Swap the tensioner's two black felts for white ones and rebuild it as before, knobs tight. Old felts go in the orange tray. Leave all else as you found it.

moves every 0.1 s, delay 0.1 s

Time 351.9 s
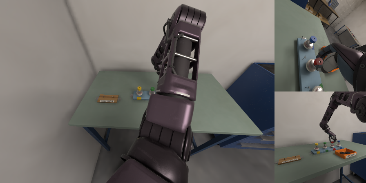C547 R549609360500600500569500428019t509522604i520552605m506556606r492536547l482535543e534516331 E439546

hold
Rt505512497i499495498m499491497
R496499497t501503500i500499500m500498500
Rt499498500i500501500m500502500e494500501
R497498498t499496500i499503500m500503500
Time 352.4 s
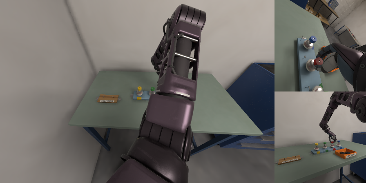C547 R549609360500600500569500428021t510522605i522554606m506557607r492536547l482535542e533516331 E439546

R498496498t499494499i500507499m500506499r500499501l500500501e492498501
R499491499t501482500i499519499m500518499r500500503l501498502
R500485499501498500500t502479500i500529498m499522499r500498505l500498504
R500482499500491500500t503483500i498522499m499517499r500499503l500499503
R500481498500484500500i499509500r500498503l500500502
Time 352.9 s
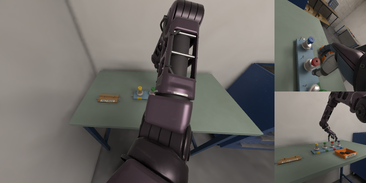C547 R549605360500600500572500430066t511501605i521582605m505579606r492535551l482533546e531512329 E439546

R499480497500480500500i499499501r500498503l501500504
R499480497500480500500
R500480497500480500500r500500502e502482485
R500481497500480500500l500500501
R500481497501480499500r500501501
